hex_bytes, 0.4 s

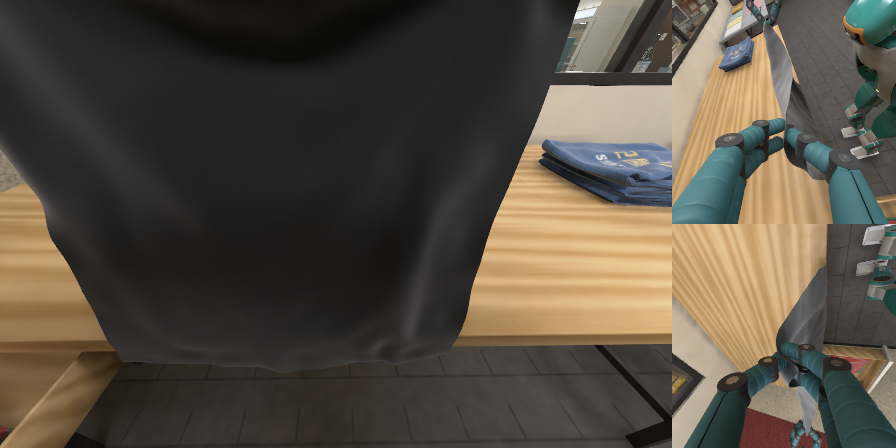R 125 -67 171, -41 85 34, -14 31 -94, 0, tips 0 -4 147, 12 5 147, -12 5 148. L -219 -72 173, 78 62 11, -19 40 -90, 0, tips 0 10 146, 12 -6 147, -12 -7 147. Base. Head 0 35. Camera 1060, 0 57 82, 100 0 0

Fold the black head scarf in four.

8106378DC8A28A5807FFF80080080080080080080080080070565684F82A7DC7E0FFF800800800800800800800800800800800800800800
